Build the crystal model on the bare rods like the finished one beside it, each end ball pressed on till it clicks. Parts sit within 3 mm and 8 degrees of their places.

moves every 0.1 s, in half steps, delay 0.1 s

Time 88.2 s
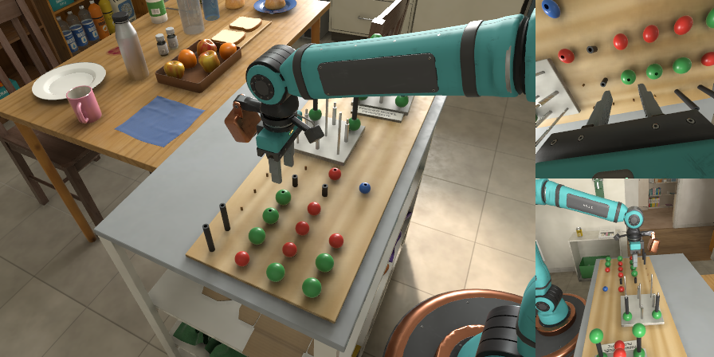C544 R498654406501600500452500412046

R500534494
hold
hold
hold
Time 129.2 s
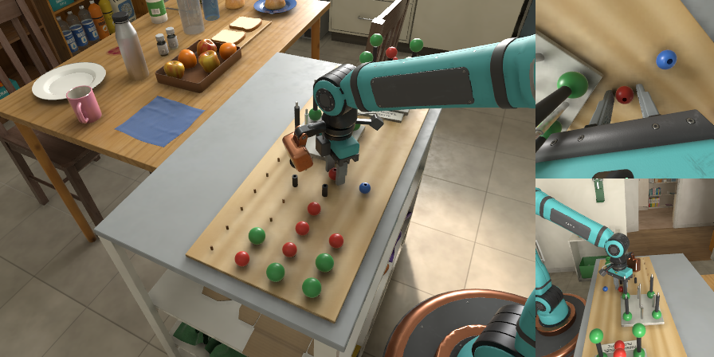C544 R528670423500600500536500407040

hold
hold
hold
R502488500
R502472500
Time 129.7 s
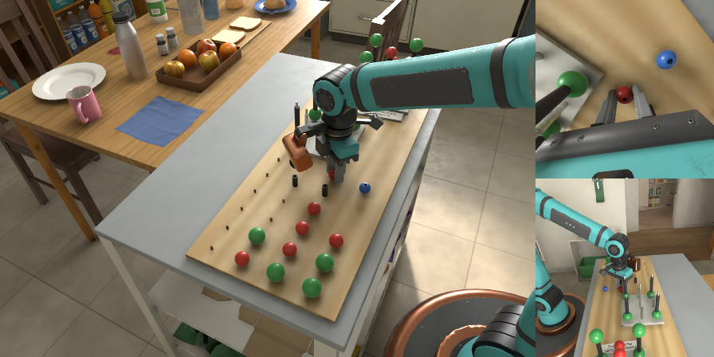C544 R528670423500600500537500407028

R502444500
R502414502
R500390508
R499372520
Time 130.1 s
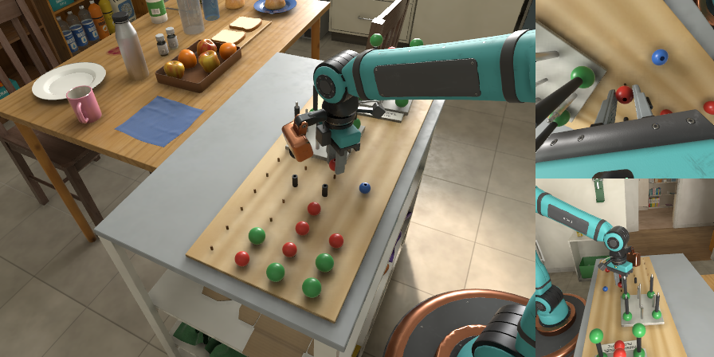C544 R528658423500600500537500407028

R498374534500504500500
R498386548500512500500
R499412554500522500500
R498438552500534500500
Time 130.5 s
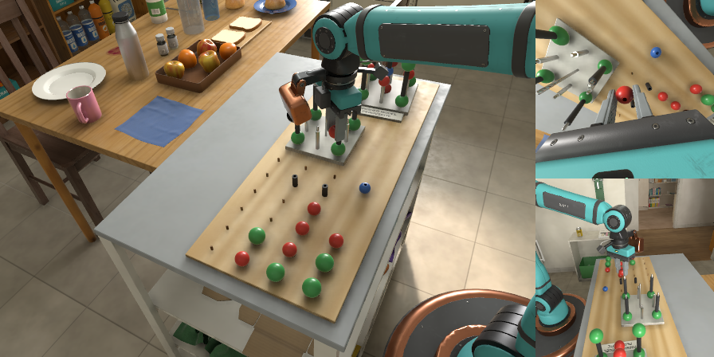C544 R528639430500600500532500405028

R498458550500542500500
R498468548500546500500
R498474552500548500500
R499480556500548500500
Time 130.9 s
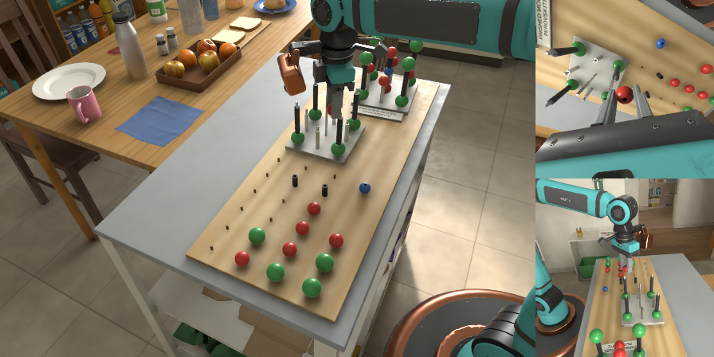C544 R528633439500600500507500400028

R497486560500548500500
R497490564502548500500
R497494562502546498500
R499496556502544498500
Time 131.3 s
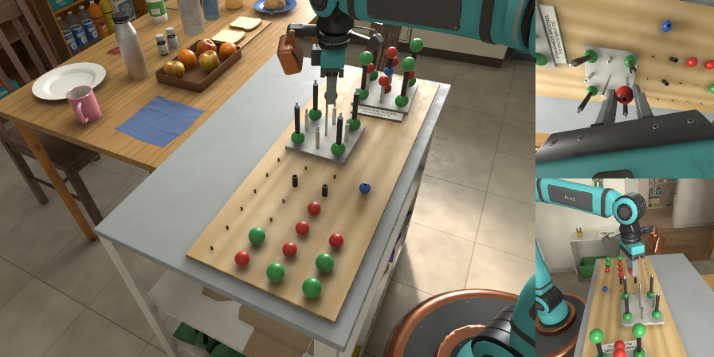C544 R527631450500600500479500402028

R498498548500538500500
R500500540500528500500
R499504532500518500500
R499508522
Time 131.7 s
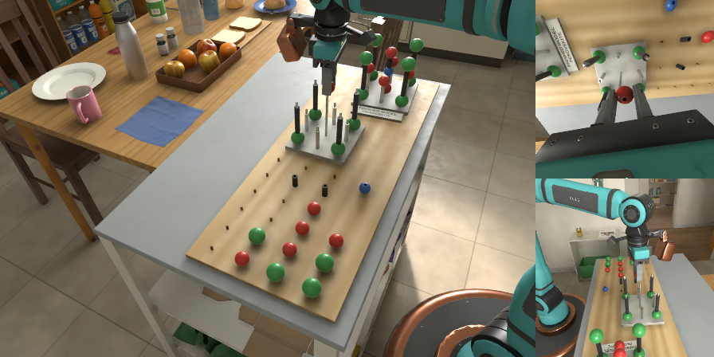C544 R527631457500600500462500408028

R501508512
R500506504
hold
hold
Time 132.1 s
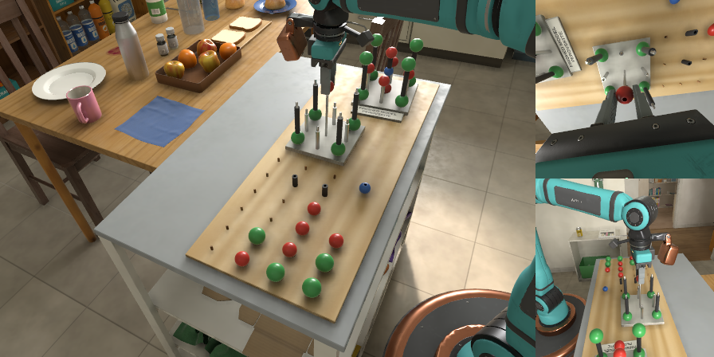C544 R527633459500600500460500408028

hold
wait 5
R502508496
R502518496
R502534496
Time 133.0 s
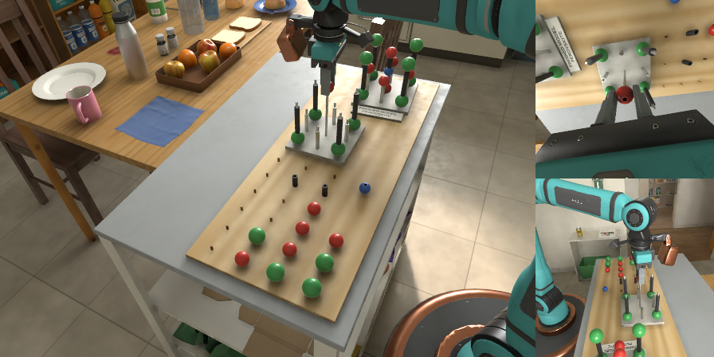C544 R527634459500600500460500408028

R502546498
R502566498
R502582498
R502586498
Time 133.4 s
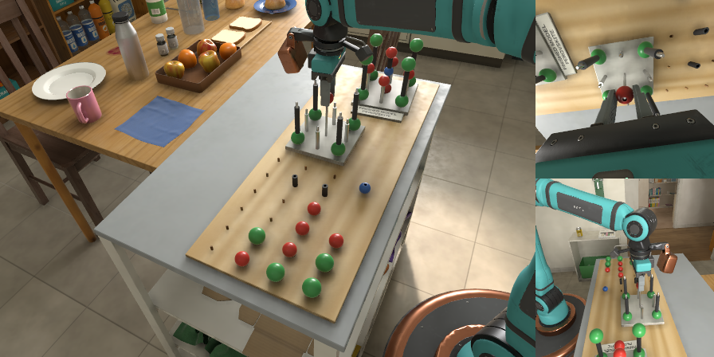C544 R527644459500600500460500408028

R502578496
R502558496
R502538496
R502520498
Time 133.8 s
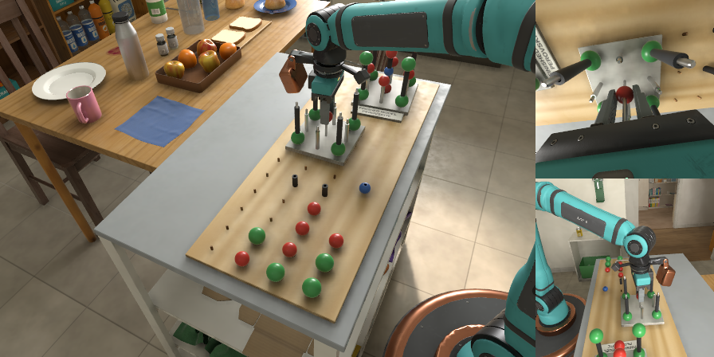C544 R527656459500600500460500408028

hold
hold
hold
R500498498500500500512
hold
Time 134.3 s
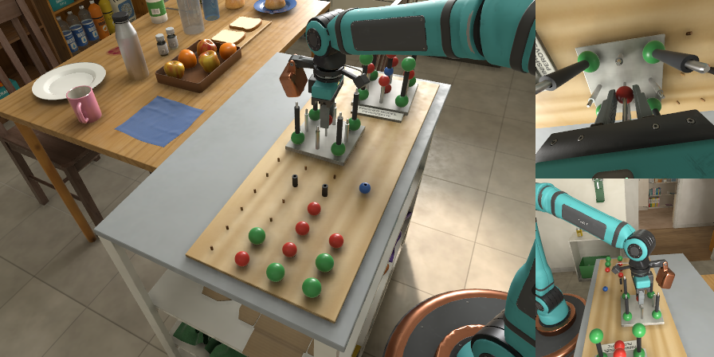C544 R527657459500600500460500408028

hold
hold
R502494496
R502480496
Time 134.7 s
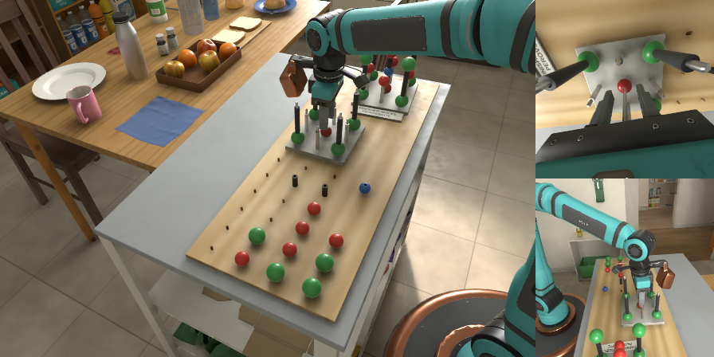C544 R527657459500600500460500408040

R502458498
R500426498
R500398498
R500376496
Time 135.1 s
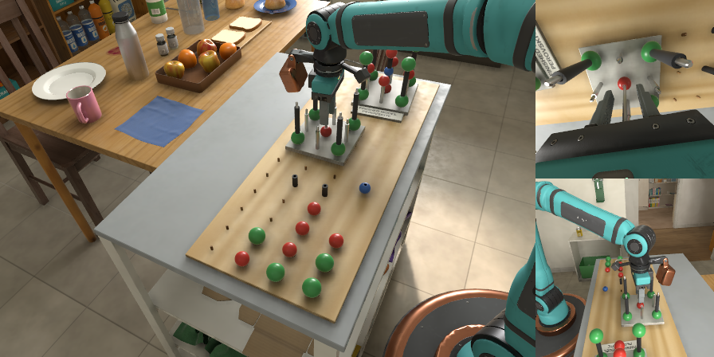C544 R527650459500600500460500408040

R498364490502500500483
R489368474500502500500
R478382453
R462416424500506500500
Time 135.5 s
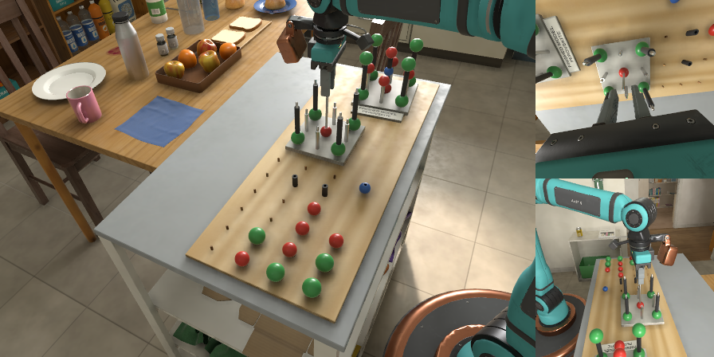C544 R526629457500600500460500408023

R447452398500506500500
R440492381500508500500
R438520377500510500500
R441548383500510500500
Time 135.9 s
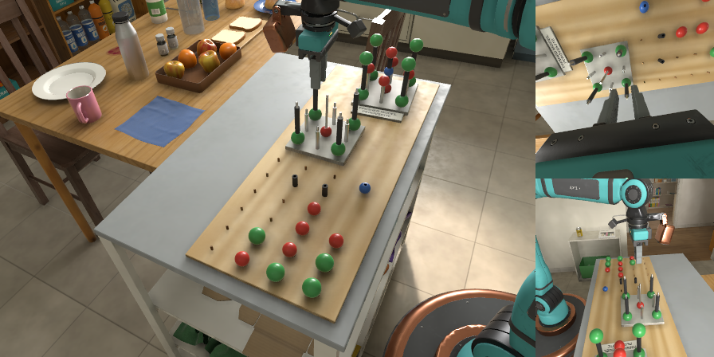C544 R517622441500600500457500410023

R445570392500508502500
R454596410498506502500
R465612428
R474622449
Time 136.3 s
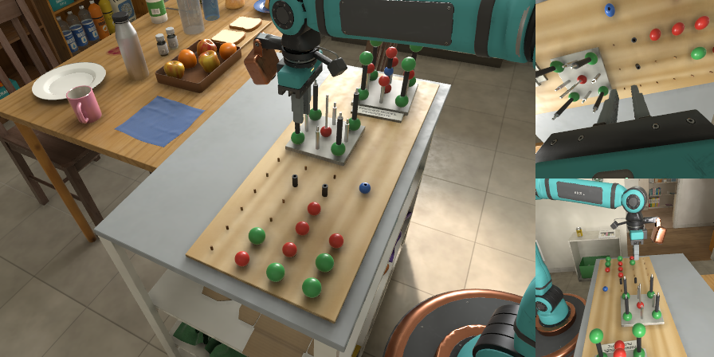C544 R508634424500600500453500412023

R482622465
R491608478
R497590486
R500564492
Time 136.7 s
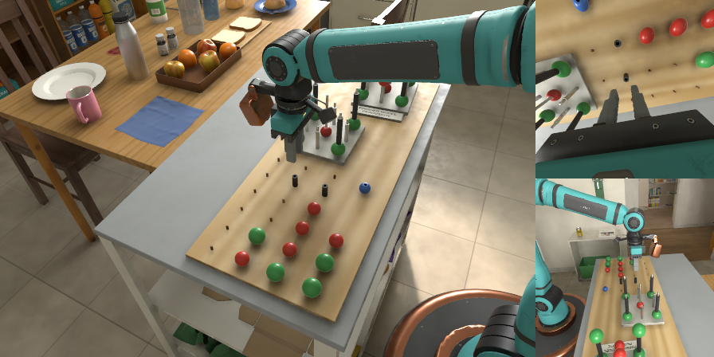C544 R505653419500600500452500412023

R502542496
R500522498
hold
R502502500
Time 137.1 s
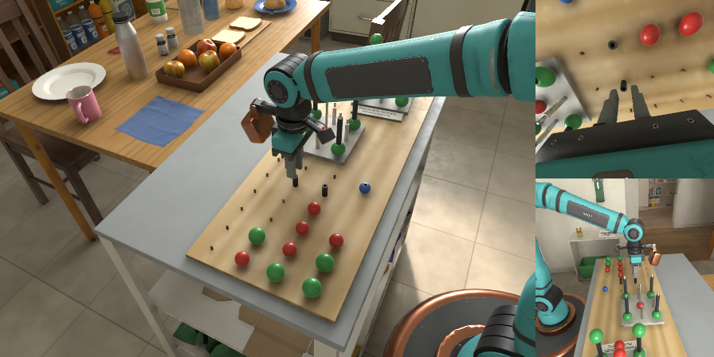C544 R505661418500600500452500412023

hold
R502498500
hold
hold
R502514498
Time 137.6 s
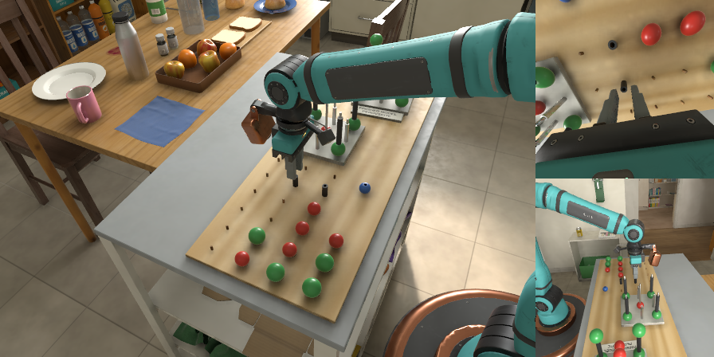C544 R505661418500600500452500412023

R502528500
R502536500
R502532500
R502518498
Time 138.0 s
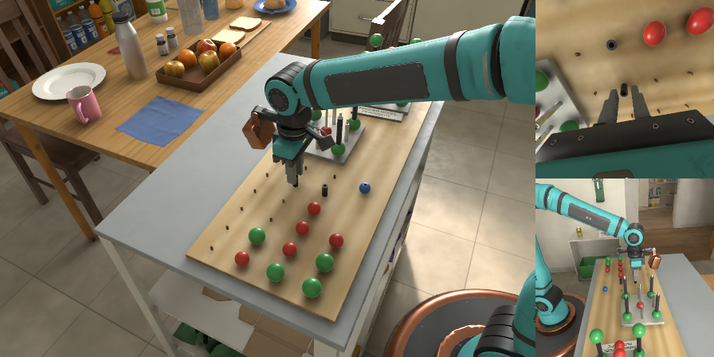C544 R505666419500600500452500412023

R502508498
hold
hold
R502498498502500500477
hold
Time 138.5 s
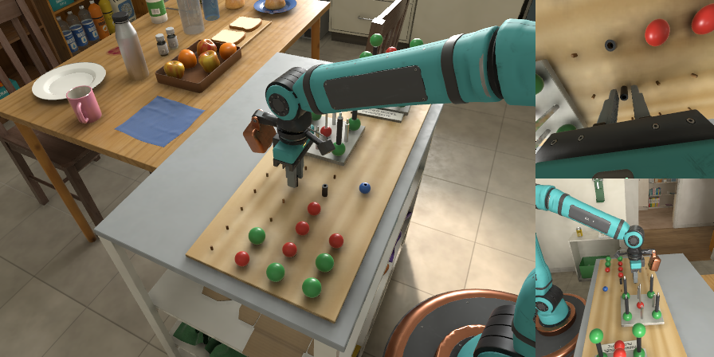C544 R505668418500600500452500412023

hold
hold
R502490498
R502474498
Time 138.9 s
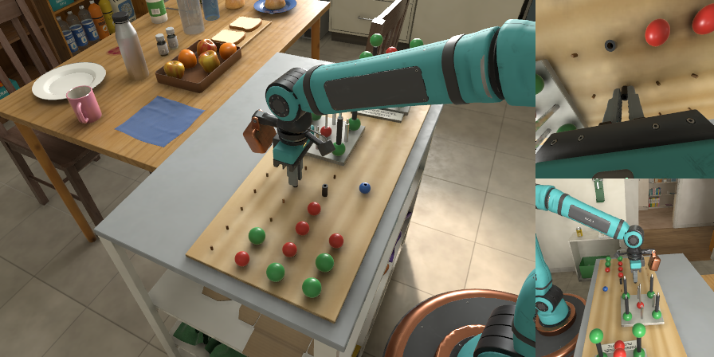C544 R505667418500600501452500412012

R502450500
R502422502
R504400508
R511384518
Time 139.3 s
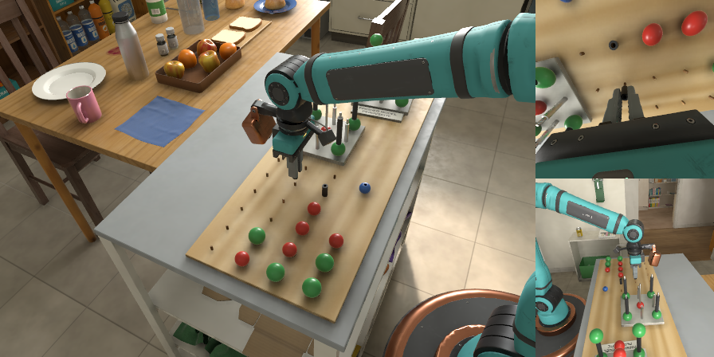C544 R505657419500600501452500412012

R520380533
R528382551
R537396570500498500500
R546416588500494498500
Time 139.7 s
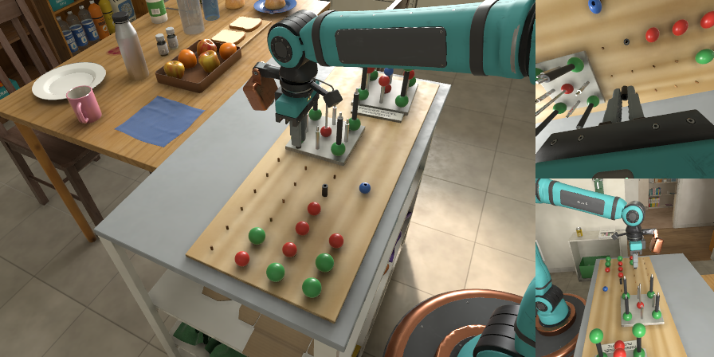C544 R509638426499600500452500412012

R555438602500490498500
R559456609500490498500
R561472609500492500500
R557486603500492500500
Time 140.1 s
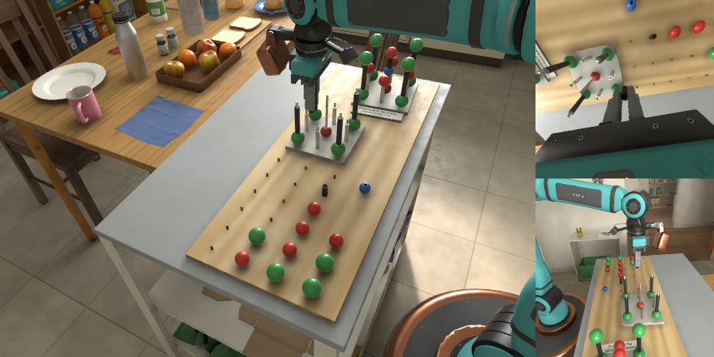C544 R518629443500600500457499410012

R550496590
R541500574502494500500
R530506553
R517508531
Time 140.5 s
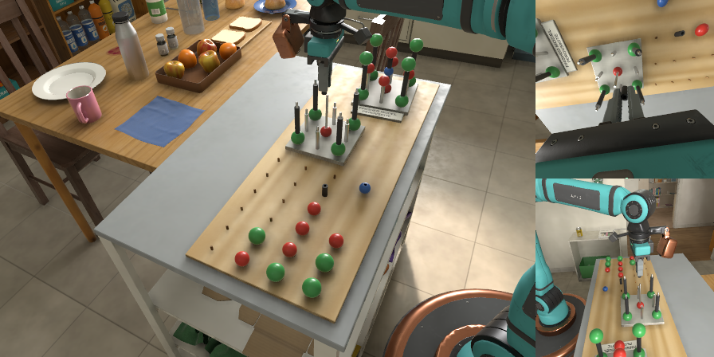C544 R526629457499600499460499408012

R509508514
hold
hold
hold
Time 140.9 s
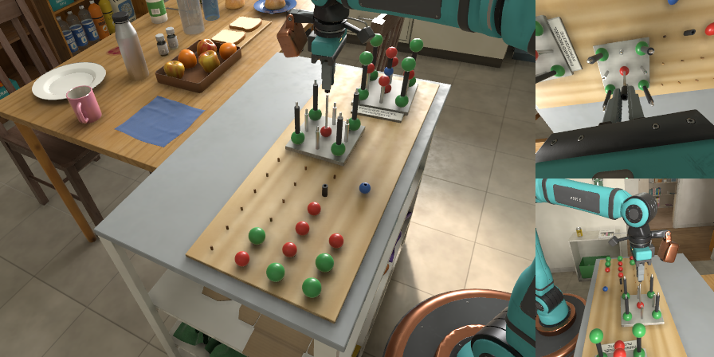C544 R527631459500600500460500408012

hold
R502510498
R502522498
R502538498
R500552498
